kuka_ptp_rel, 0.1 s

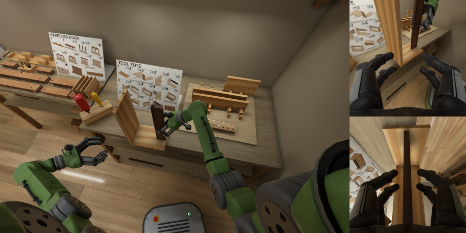R joints -6 -10 41 68 66 -96 -126, 527 3 948, 22 62 -75, -94 33 0, 40, tips 19 -28 146, 18 28 146, -18 28 147, -18 -28 147. L joints 51 -14 60 31 112 -134 28, 439 293 966, 43 -83 -37, -89 -46 0, 59, tips 19 38 146, 18 -38 147, -18 -38 146, -18 38 147. Torso joints 835. Base. Camera 104 -8 1669, 55 -7 -83, -13 -99 0

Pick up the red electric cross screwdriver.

R: PTP_REL {A1 0.13, A2 -0.27, A3 0.23, A4 0.23, A5 0.15, A6 -0.31, A7 0.15}
R: GRIP(40.6)
L: GRIP(59.7)
